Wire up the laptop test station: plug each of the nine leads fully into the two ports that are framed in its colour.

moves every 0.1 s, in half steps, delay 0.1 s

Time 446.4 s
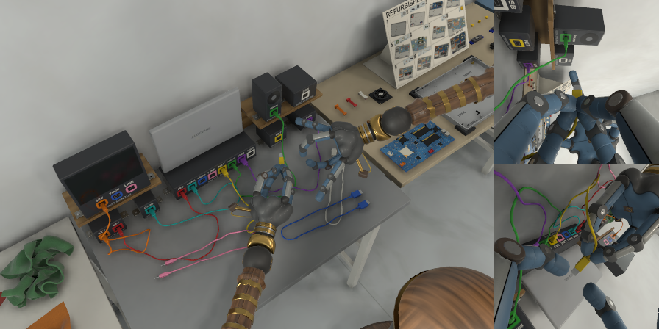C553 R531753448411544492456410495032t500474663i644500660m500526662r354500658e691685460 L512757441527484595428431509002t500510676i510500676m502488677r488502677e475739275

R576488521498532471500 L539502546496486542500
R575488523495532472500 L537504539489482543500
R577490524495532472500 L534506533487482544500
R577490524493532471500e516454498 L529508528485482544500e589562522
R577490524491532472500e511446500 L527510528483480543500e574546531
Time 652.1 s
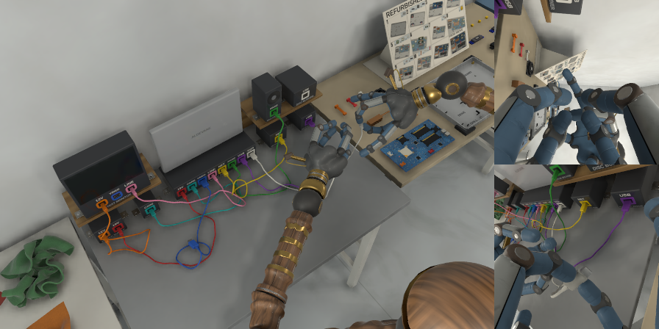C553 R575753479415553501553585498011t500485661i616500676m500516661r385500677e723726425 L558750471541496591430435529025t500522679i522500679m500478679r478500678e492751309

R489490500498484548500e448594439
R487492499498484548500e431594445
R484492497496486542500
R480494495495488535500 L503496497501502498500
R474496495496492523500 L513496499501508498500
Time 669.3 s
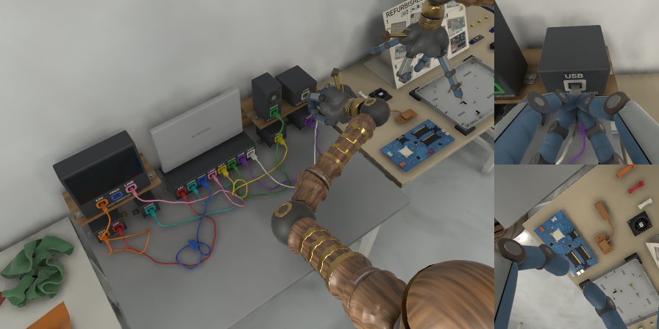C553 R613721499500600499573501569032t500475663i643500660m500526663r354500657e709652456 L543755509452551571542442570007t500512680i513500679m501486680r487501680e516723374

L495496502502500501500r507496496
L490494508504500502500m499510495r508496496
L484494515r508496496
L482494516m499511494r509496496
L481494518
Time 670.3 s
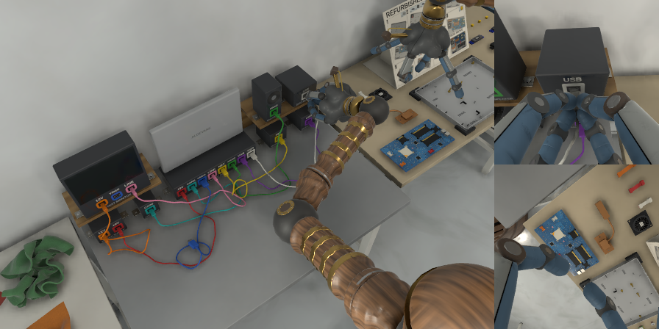C553 R614721498500600500573501569032t500475663i643500660m500526663r354500657e709652456 L543754510452551571542442570009t500512680i513500679m499484680r486500680e516722375

L488496503r512497494
L490496502m502516492
L490494502m501516492r512495494
L490494502m501516492
Lr512494494
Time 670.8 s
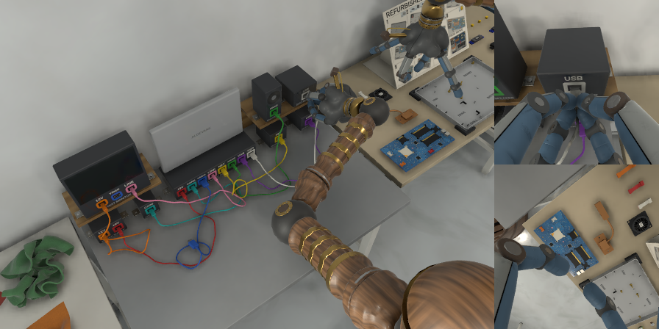C553 R613721499500600500573501569032t500475663i643500660m500526663r354500657e709652457 L543754510452551571542442570007t500513680i513500679m501486680r487502679e516723375

hold
Lm500516491r512493493
Lm500517491
L490496507
L487496509
L485494513m499517490r512492493
L484496515m499518490
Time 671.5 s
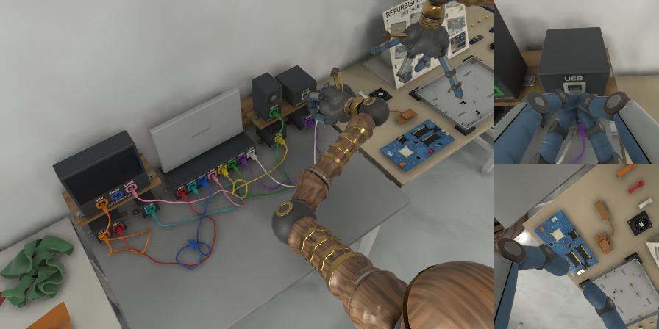C553 R613721498500600500573501569032t500475663i643500660m500526663r354500657e709652456 L543754510452551571542442570007t500513680i513500679m501487680r487502679e516723375

L484496517r512492492
L481496518
L479496521504500502500r512491493
L479496523m498519489r513491493
L478496525
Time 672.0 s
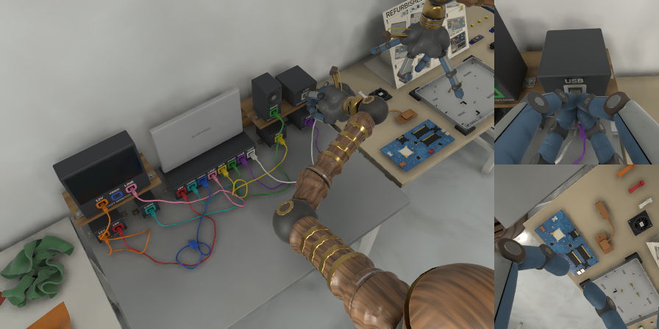C553 R614721498500600500573501569032t500475663i643500660m500526663r354500657e709652456 L542754510451551571542442570007t500513680i513500679m501486680r487501679e516722375

L478498525
L480498520m498521489
L488498508m498522488
L494498499r514493493
L496498498m497522488
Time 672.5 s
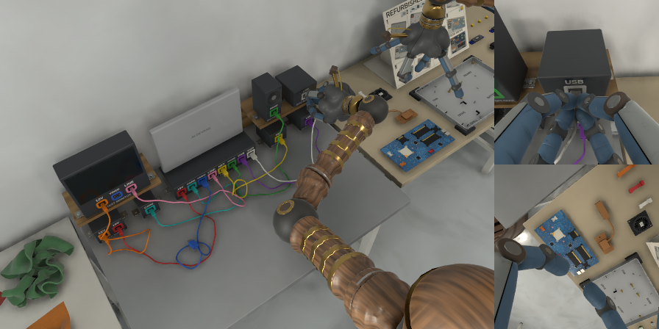C553 R613721498500600500573501569032t500475663i643500660m500526663r354500657e709652457 L542754510451551571542442570007t500513680i513500679m501485680r487500679e516722375

L496496498m496522488
hold
Lt500499499m495522487
Lr513491492
hold
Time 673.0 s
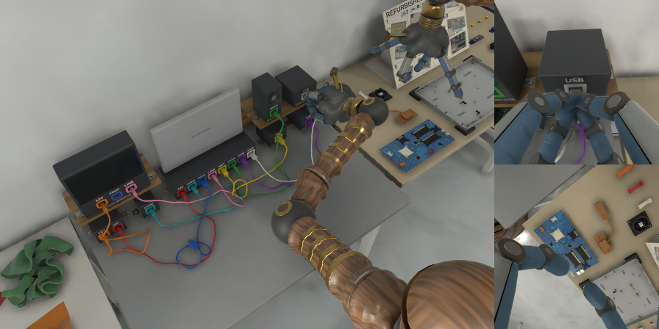C553 R613721499500600500573501569032t500475663i643500660m500526663r354500657e709652457 L543754510451550572542442569007t500513680i513500679m502487680r488501679e516723375

L495496502m494522486
L493496506r512490492
L490496508
L488496512m493523486
L486496516
L485496519r513489492
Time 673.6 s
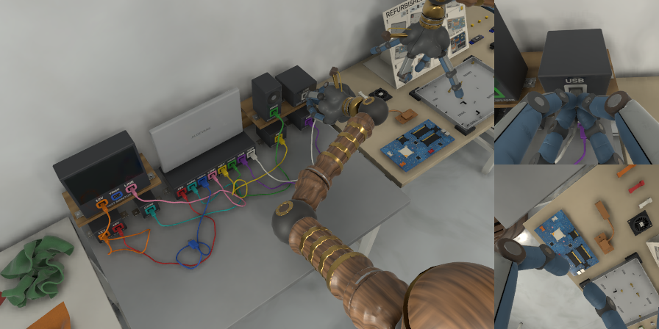C553 R614721498500600500573501569032t500475663i643500660m500526663r354500657e709652456 L542754510451550571542442570007t500513680i513500679m501487680r488501679e516722375

L482496520m493523485
L480498524m493524485
L479498528
L475498531m493525485r514490492
L473498532
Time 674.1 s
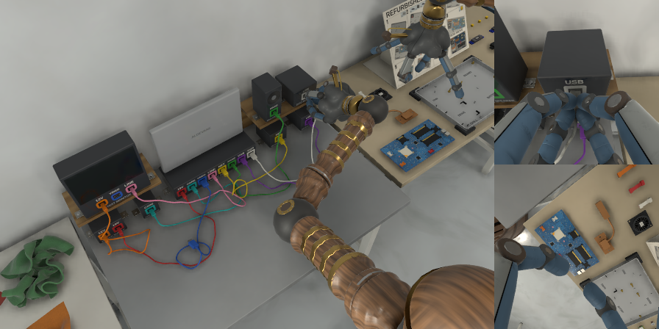C553 R614721498500600500573501569032t500475663i643500660m500526663r354500657e709652457 L542754511451551571542443571008t500513679i513500679m501485679r487499679e517721376

Lm493527484
L478500525
L487500509m493528484r515492492
L494500499m493528483
L496500498m493528483
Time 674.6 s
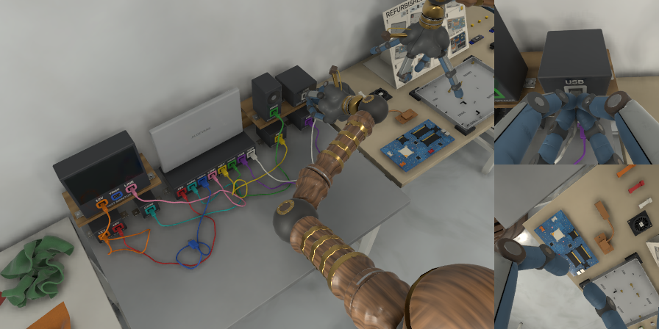C553 R613721499500600499573501569032t500475663i643500660m500526663r354500657e708652457 L542754510451551571541442570007t500513679i513500679m501486679r487500679e516722376

L498496499r515490492
Lm492527483
hold
hold
Lm491527482r515489491
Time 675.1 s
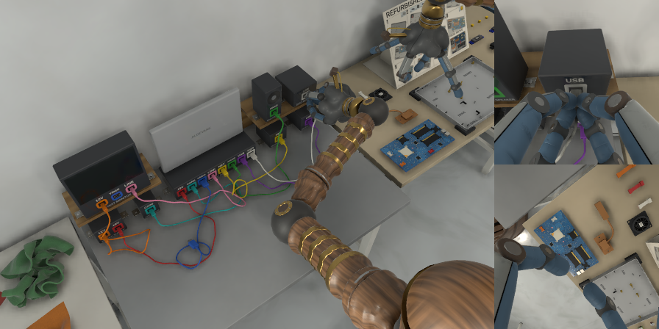C553 R613721499500600500573501569032t500475663i643500660m500526663r354500657e709652457 L542754510451550571542442570006t500513680i513500679m501487680r488501679e516723375

Lt500494500i495500500m496512494r506495497
L498496499m498505498r502498499
Lt500493499i494500500m498503499
Lt500490499i491500500m499503498r502499499
L497500501500500500500t500496499i498500499m499502498r501499499
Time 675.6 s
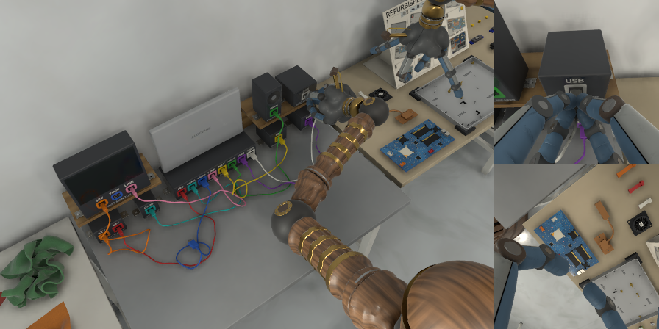C553 R613721498500600500573501569032t500475663i643500660m500526663r354500657e709652456 L543754510451550572542441569006t500511682i512499681m501486681r487501680e516723375

L495500502496500498500t500508497i507501497m498496498r495499499
L494498504494500495500t500515496i517502498m498490497r487499498
L494498504490500493500t500515499i514502498m498486497r484498498
L497496501490500493500t500510499m498486498r486499499
L499494497490500493500m500494501r495500501
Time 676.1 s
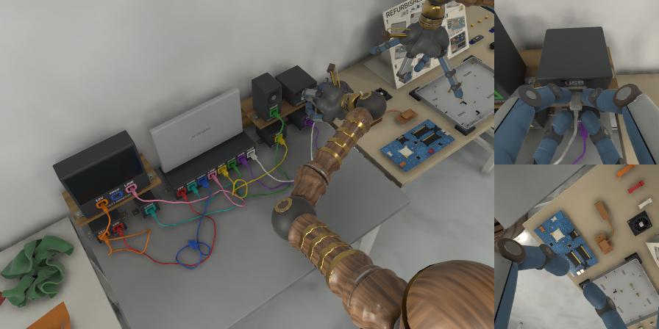C553 R613721499500600499573501569032t500475663i643500660m500526663r354500657e709652456 L542754511453556569540444573028t500524680i524500680m500476677r475500677e516721376

L500494496492500494500m500500502r501501502
L500492496495500496500m501503502
L502490495
L503484493r501500500
R494496493 L505476485
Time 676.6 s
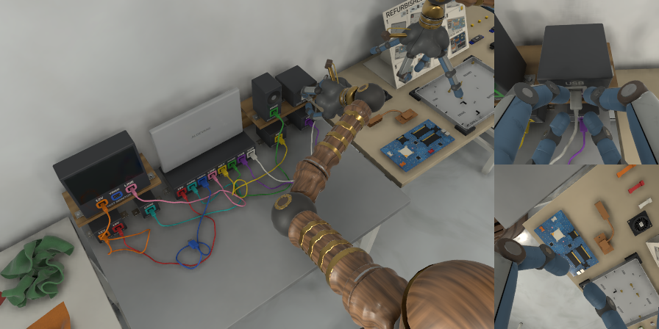C553 R613721499500600500573501569032t500475663i643500660m500526663r354500657e709652456 L542752510455561566538446575033t500526679i526500679m500474679r474500679e516719377

R480494482 L504468476
R461494469 L502460461
R443502457 L487454441503498503500
R425512447 L468452424506498505500t500496500i497500499m500504500r504500500
R413520439500502500500 L449456413509496504500t500497499i493500497m500505498r506500498
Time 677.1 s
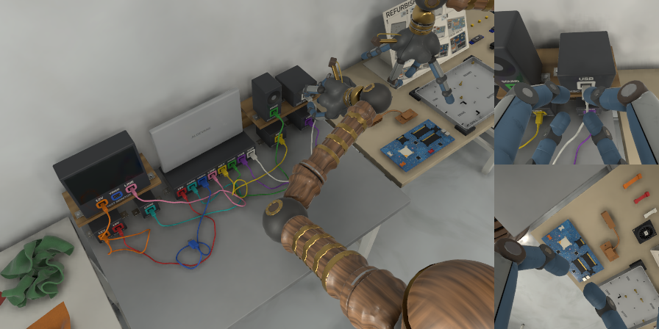C553 R603722491500600500573501569032t500475663i643500660m500526663r354500657e704651459 L541743500454559567539446575032t500526679i526500679m500474679r474500679e510719374

R410526433 L435466410511492500500t500499500i498500500m500501500r501500500
R411528434500502500500 L427474408512488497500t500498499i497500499m500503499r503500499
R411528434500502500500 L423480408513488495500t500492496i489500494m500511494r512500494e452544417
R411528434500502500500 L419484411515488496500t500501500i501500500m500499500r500499500
R411530436499502502500 L419488413515488496500t500496498i493500497m500506497r507500497
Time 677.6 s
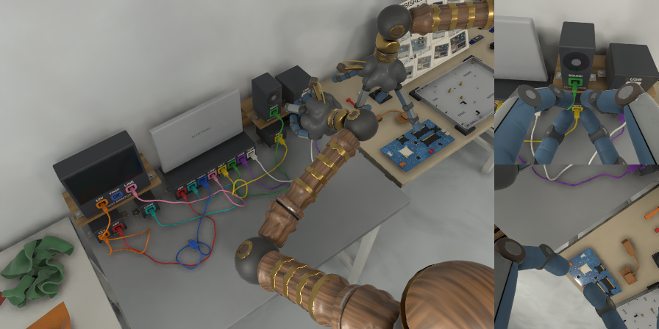C553 R579730474501600500574500567032t500475663i643500660m500526663r354500657e685654465 L523734476450552570532436570016t500519676i516500675m500483675r483500675e494729354

R411530436501502503500e410532514 L415490416514488493500t500492496i487500493m500512494r512500493
R411532434e406528510 L413494415514488493500t500486492i479500487m500520488r520500487
R411534434499502502500e405524506 L412496417513490495500t500506504i509500505m500492505r491500505
R411532436 L411496416513490495500t500509505i513499507
R411532436500502500500 L412496419512490492500e489530383
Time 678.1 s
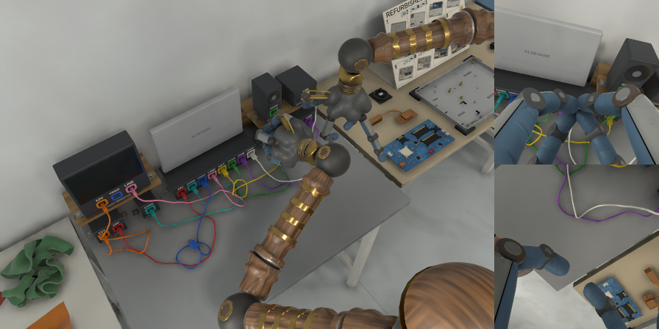C553 R554739456500600499576500565032t500475663i643500660m500526663r354500657e660659468 L500732453446545572522425563012t500517676i513501674m500485675r486500674e484740326

R412534436502502501500 L413498419511492490500e498526387
R412536436501502503500 L413498421509492489500e478498389
R415538435 L411500420509492489500e468482391
R416536438501502503500 L410502422508492486500
R420536440 L412504423509490484500
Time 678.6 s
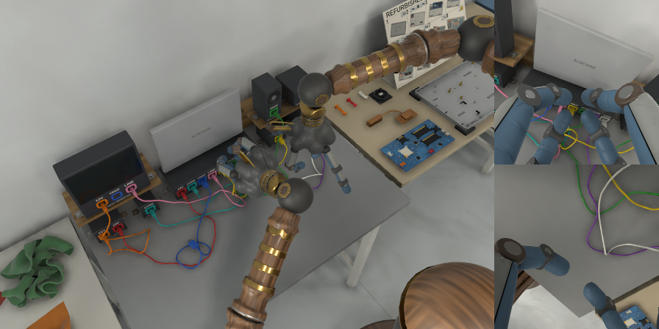C553 R529749438501600500577500564032t500475663i643500660m500526663r354500657e632665465 L475732430445542572510417556025t500523678i522500679m500478679r478500679e480743293

R427534447501502503500 L414502424511490485500
R443532457 L418502428511490485500e522506411
R463526470499502502500e455528478 L428502437510492487500e524504427
R479518484e473522486 L440502449508494488500e517500444
R494508495e490514493 L455502462506496492500
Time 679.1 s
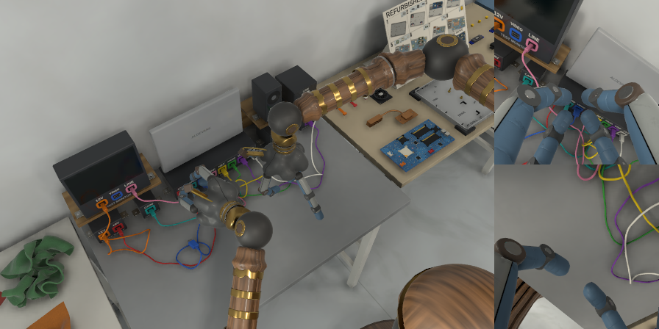C553 R512759426500600499578500562032t500475663i643500660m500526663r354500657e611673457 L450734409445543572492412546025t500523678i522500679m500478679r478500679e486744263

L473500477
L490500489500498500500
hold
hold
L503496499
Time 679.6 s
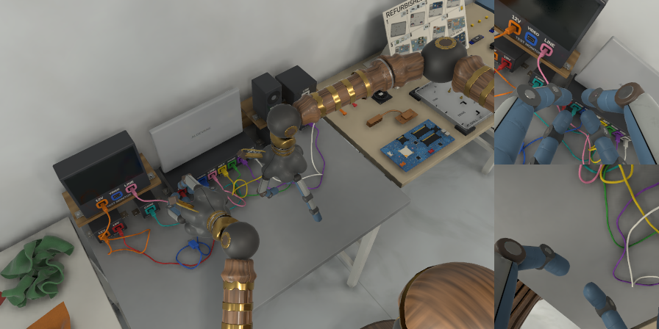C553 R512759426500600499578501562032t500475663i643500660m500526663r354500657e611673457 L446734406445543572490411545025t500523678i522500679m500478679r478500679e487743259

hold
hold
R504498500 L506496501
hold
R504498500
hold
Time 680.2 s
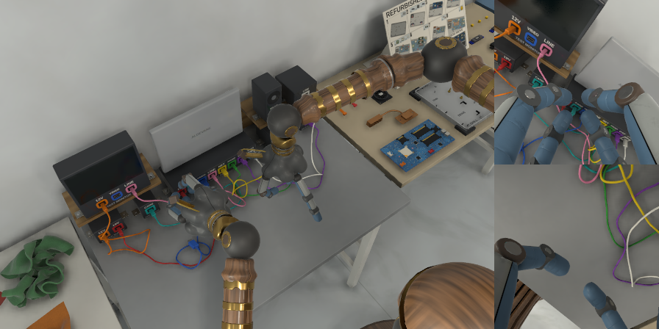C553 R512759426500600499578501562032t500475663i643500660m500526663r354500657e611673457 L447734406445543572490411545025t500523678i522500679m500478679r478500679e487743259

hold
hold
B500504500
B500512500
B500521500
L497500497 B500531500
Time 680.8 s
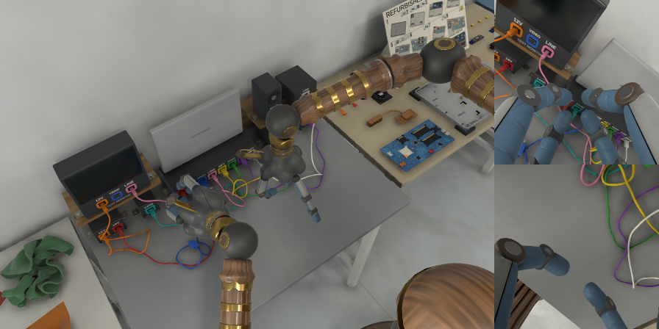C553 R510759425499600499578501562032t500475663i643500660m500526663r354500657e609673456 L444733405445543572490411545025t500523678i522500679m500478679r478500679e485743258

B500539500
B500546499
B500551500
B500554500
B500556500
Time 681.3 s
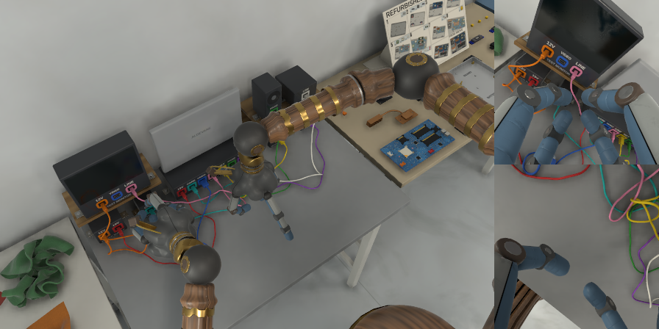C553 R486759409500600499578501562032t500475663i643500660m500526663r354500657e585673440 L421734390445543572490411545025t500523678i522500679m500478679r478500679e461743243

B500557499
B500555500
B500552500
B500547500
B500541500
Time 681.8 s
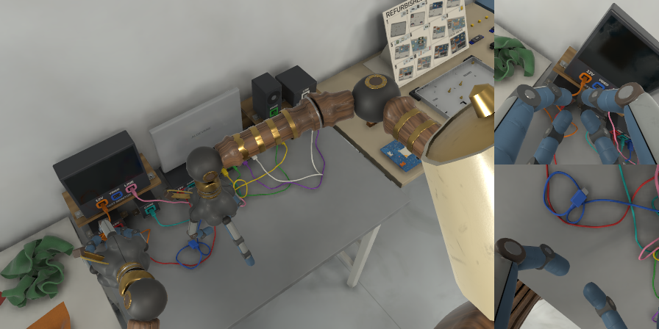C553 R461759393500600499579500562032t500475663i643500660m500526663r354500657e561673424 L396734373445543572490411545025t500523678i522500679m500478679r478500679e436743227

B500534500
B500526500
B500516500
B500507500
hold
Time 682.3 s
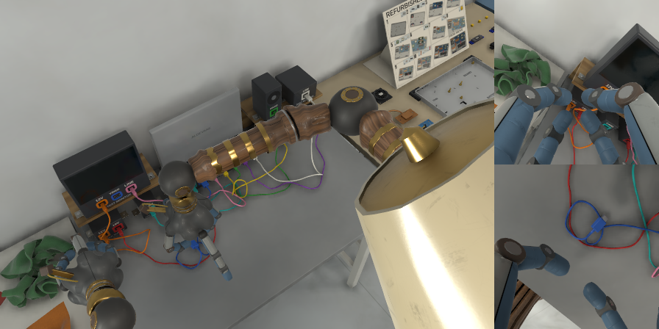C553 R451759386500600500578500562032t500475663i643500660m500526663r354500657e551673417 L386734367445543572490411545025t500523678i522500679m500478679r478500679e426743220

hold
hold
hold
hold
hold
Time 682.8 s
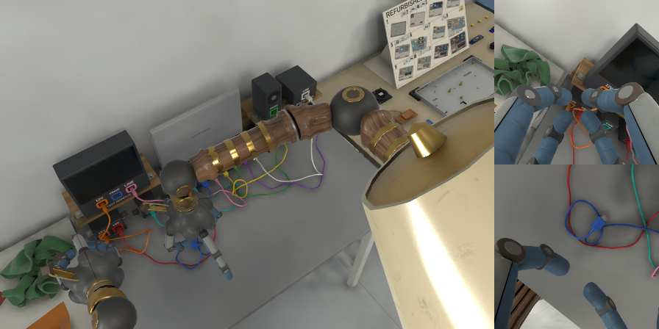C553 R452759386500600499579501562032t500475663i643500660m500526663r354500657e551673417 L386734367445543572490411545025t500523678i522500679m500478679r478500679e426743220

hold
hold
hold
R499518506
R494540513
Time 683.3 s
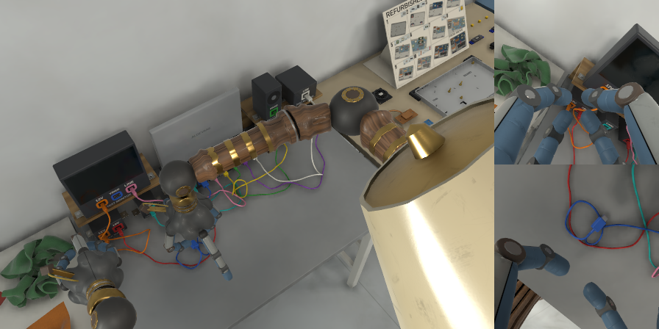C553 R451759386500600499579501562032t500475663i643500660m500526663r354500657e551673417 L386734367445543572490411545025t500523678i522500679m500478679r478500679e426743220

R489562519
R487574525
R491564520502500501500
R495544511
R500522504502498501500
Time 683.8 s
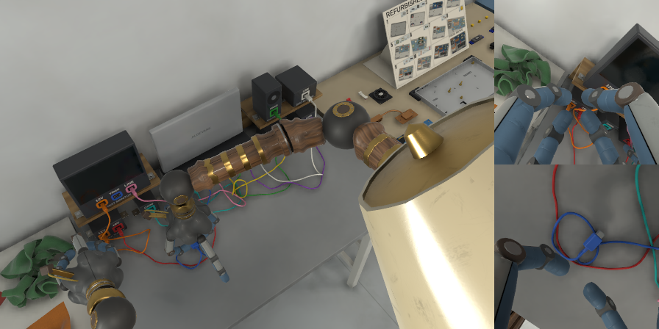C553 R448776392500600499579500562032t500475663i643500660m500526663r354500657e548682414 L386734367445543572490411545025t500523678i522500679m500478679r478500679e426743220

hold
hold
hold
R504510506493500510500
R508524512485498519500
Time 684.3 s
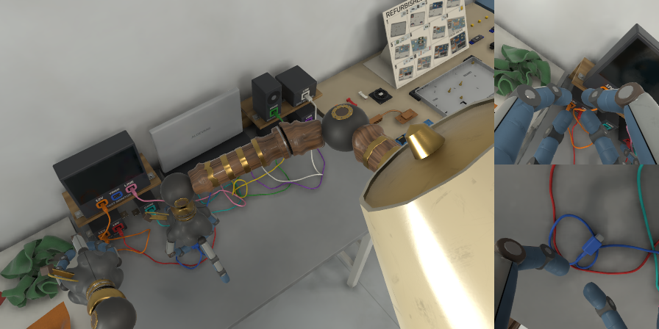C553 R448779392498600498578503563032t500475663i643500660m500526663r354500657e549684414 L386734367445543572490411545025t500523678i522500679m500478679r478500679e426743220

R510528516481496522500
R509528515484496521500
R494530517492498514500
R481530518
R479528512
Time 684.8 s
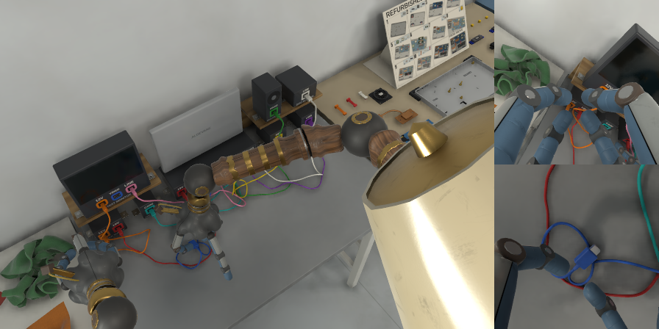C553 R447787396484598487575521563032t500475663i643500660m500526663r354500657e560693417 L386734367445543572490411545025t500523678i522500679m500478679r478500679e426743220

R485524509
R493518506
R498512504
R502506501
hold
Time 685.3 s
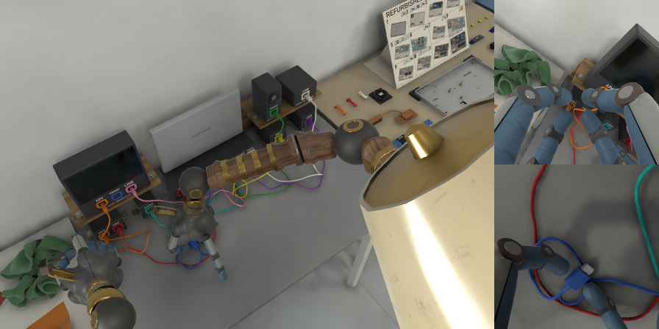C553 R443793399484598487575521563032t500475663i643500660m500526663r354500657e556696414 L386734367445543572490411545025t500523678i522500679m500478679r478500679e426743220

hold
Rt500503500i503500498m500498501
Rt500505500m500495500
R503500499t500505500
Rt500505500m500495500
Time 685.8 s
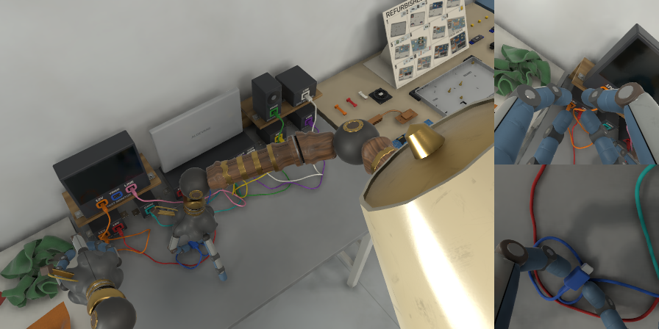C553 R443793398484598487575521563025t500478663i645500658m500523663r354500657e556696414 L386734367445543572490411545025t500523678i522500679m500478679r478500679e426743220

Rt500505500m500495500
Rt500505500m500495500
Rt500502499m500497499
Rt500505497i496500504m500493496r504500504
Rt500507494i492500506m500489493r508500506
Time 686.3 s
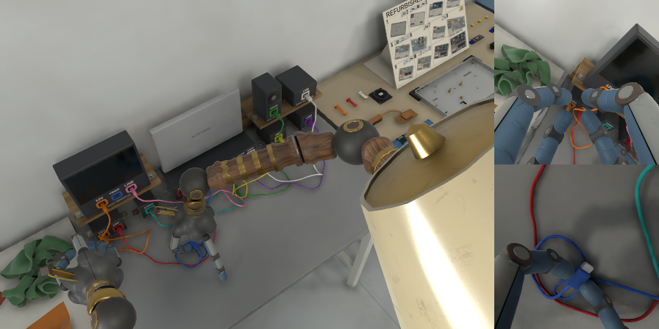C553 R443793398484598487575521563018t500482664i646500657m500520664r354500657e556697414 L386734367445543572490411545025t500523678i522500679m500478679r478500679e426743220

Rt500508495
Ri492500506r508500506
Ri492500506r508500506
Ri492500505r508500505
Ri492500505r508500505
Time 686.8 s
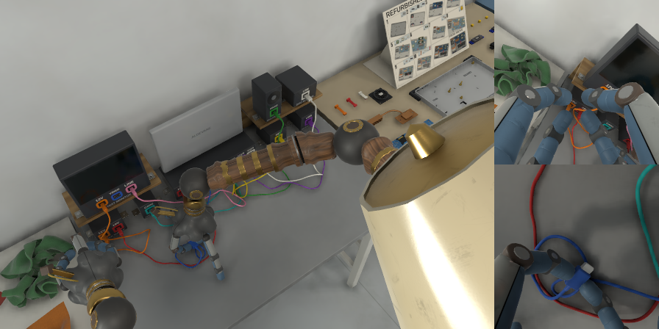C553 R443793398484598487575521563016t500483664i632500668m500519663r368500668e556697414 L386734367445543572490411545025t500523678i522500679m500478679r478500679e426743220

Ri492500505r508500505
Ri492500505r508500505
Ri491500505r509500505
R503492499i491500504r509500504
R504484500
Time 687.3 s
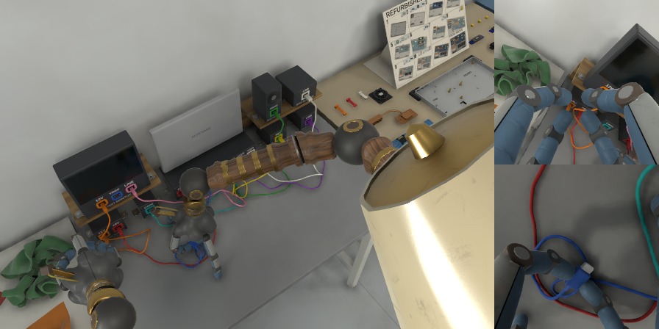C553 R443793398484598487575521563016t500483664i620500675m500519663r380500675e556696414 L386734367445543572490411545025t500523678i522500679m500478679r478500679e426743220

R510480498
R514480493
R522478486
R527476479
R529478474
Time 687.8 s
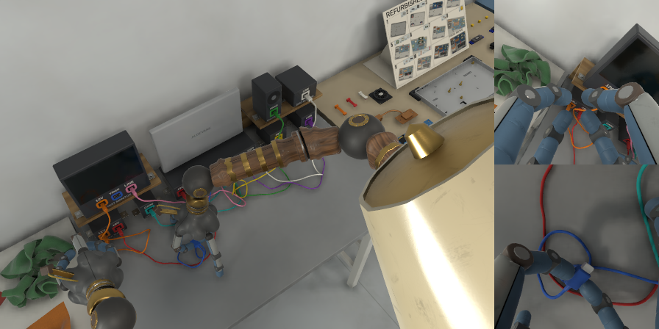C553 R447787395484598487575521563016t500483664i617500676m500519663r383500676e560693417 L386734367445543572490411545025t500523678i522500679m500478679r478500679e426743220

R529482474
R519488482
hold
hold
R500500500498500499500
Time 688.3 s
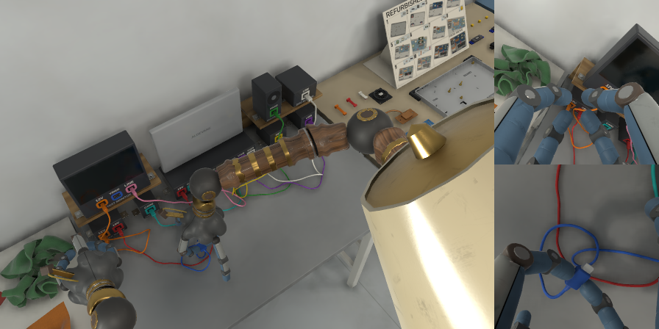C553 R451785392484598487575521563016t500483664i617500676m500519663r383500676e563692418 L386734367445543572490411545025t500523678i522500679m500478679r478500679e426743220

hold
hold
R508494497501512498500
R513490495503526499500e506506501
R518488490503540497500
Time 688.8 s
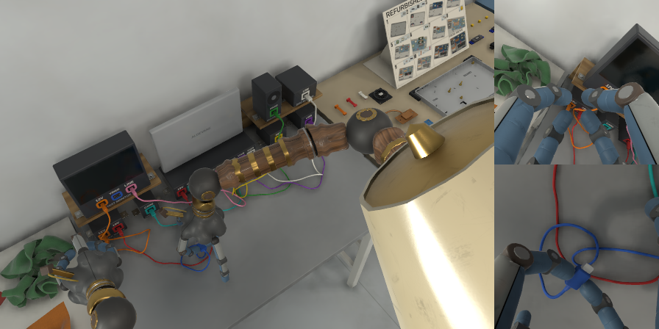C553 R452784392484598488579520558016t500483664i617500676m500519663r383500676e563692418 L386734367445543572490411545025t500523678i522500679m500478679r478500679e426743220

R521488488502550495500
R524488485502560495500
R528490482501568492500
R528492477500572491500
R527494475500576491500
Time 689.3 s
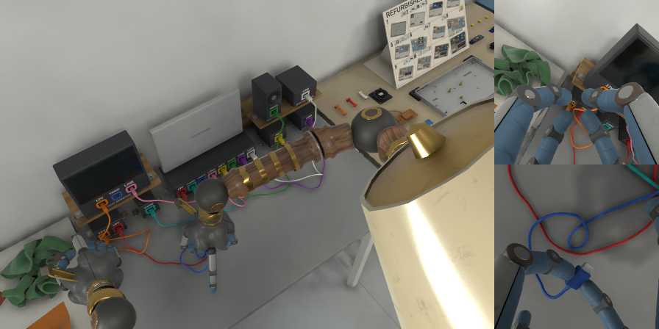C553 R458782388486599499599514507016t500483664i617500676m500519663r383500676e566692419 L386734367445543572490411545025t500523678i522500679m500478679r478500679e426743220

R525496469500580491500
R522500466497582492500
R519504463495584491500e484540482
R514508460494586493500
R508514458494586493500
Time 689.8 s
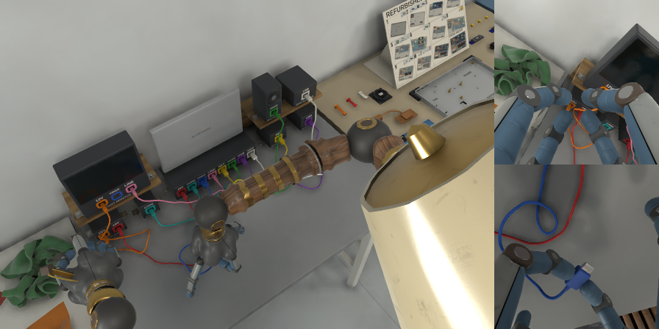C553 R464782379495600503575506434016t500483664i617500676m500519663r383500676e564698416 L386734367445543572490411545025t500523678i522500679m500478679r478500679e426743220

R502518457494584495500
R497522457495580498500
R494522460496574498500
R491522465498564499500
R489524471500552500500
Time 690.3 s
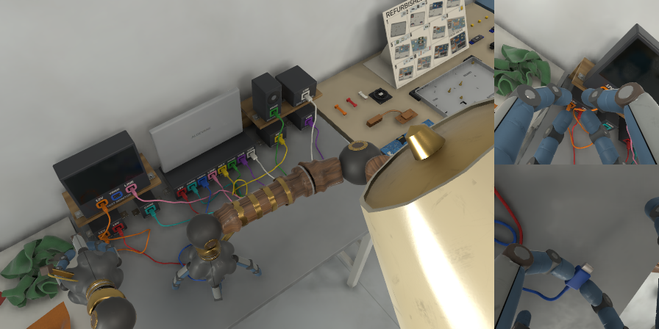C553 R463788368500600500508500400016t500483664i617500676m500519663r383500676e559711409 L386734367445543572490411545025t500523678i522500679m500478679r478500679e426743220

R490520478500538500500
R494518484502526501500
R499516493501514503500
R502516496499506502500t500505496i499500501m500492495r501500501
R503514499t500502498i499500501m500497498r501500500
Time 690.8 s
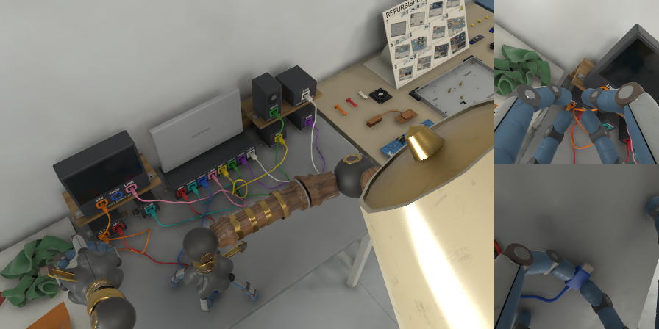C553 R461793364500600500480500402016t500483664i617499676m500519663r383500676e557718404 L386734367445543572490411545025t500523678i522500679m500478679r478500679e426743220

R504518500t500499500i499501500m500501500r500499500
Rt500499500
Rt500498500m500502500
Rt500498499m500502499
Rt500494499i504502499m500505499r497499499
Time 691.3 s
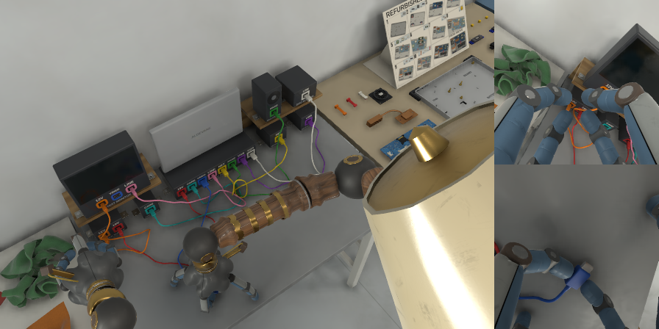C553 R461793364500600500480500402021t500481664i618499675m500521664r383501675e557718404 L386734367445543572490411545025t500523678i522500679m500478679r478500679e426743220

R504510500t500493499i516502492r486499493
R504500500t500495500i518502491r475499485
R503482499i519501487
R502460501500498500500i516500488r483500487
R503454499500490500500i509500492r492500494
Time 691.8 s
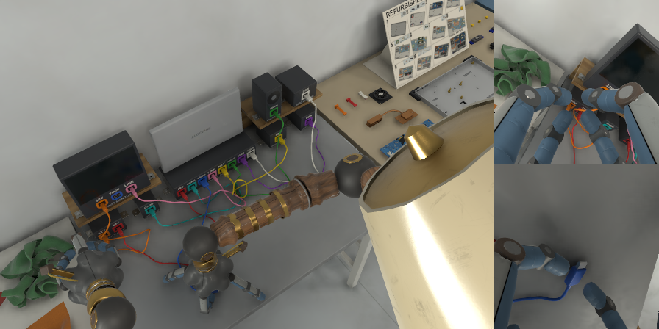C553 R461791364500600500480500402032t500474663i639501664m500526663r360500662e557718404 L386734367445543572490411545025t500523678i522500679m500478679r478500679e426743220

R505460498500478500500
R504464500500460500500
R504466500500442500500
R505470498500424500500e492462514
R507474499500410500500e492460514
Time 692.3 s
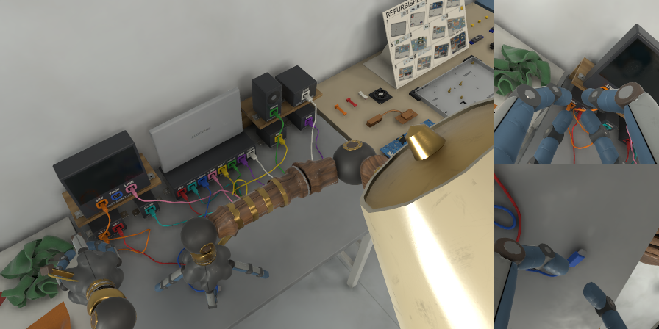C553 R461781364499600500518500402032t500474663i645501658m500526663r355500659e556709408 L386734367445543572490411545025t500523678i522500679m500478679r478500679e426743220

R509484500500404500500e493460515
R509494500500404500500e492464512
R507498499500404500500e493468510
R507498499500404500500
R507498499500404500500
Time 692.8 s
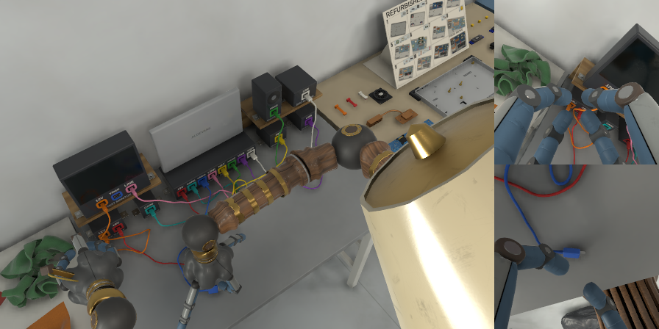C553 R463778363500600500590500456032t500474663i645501657m500526663r355500659e554699412 L386734367445543572490411545025t500523678i522500679m500478679r478500679e426743220

R507498499500404500500
R507498499500404500500
R507498499500404500500
R507498499500404500500e496478505
R507498499498404499500
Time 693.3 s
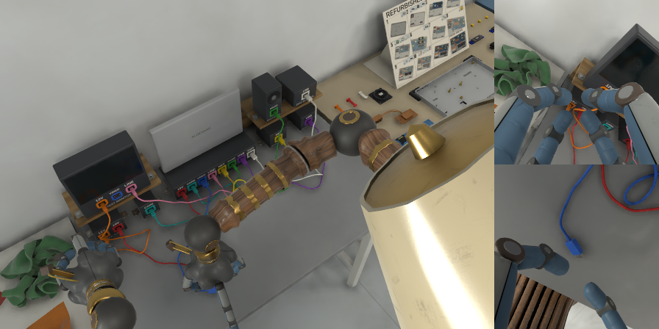C553 R464778363500600500584500554032t500474663i645501657m500526663r355500659e552688415 L386734367445543572490411545025t500523678i522500679m500478679r478500679e426743220

R509498500500406500500
R507498499500412500500
R507498499500424500500
R505498498500446500500
R503498499500468500500
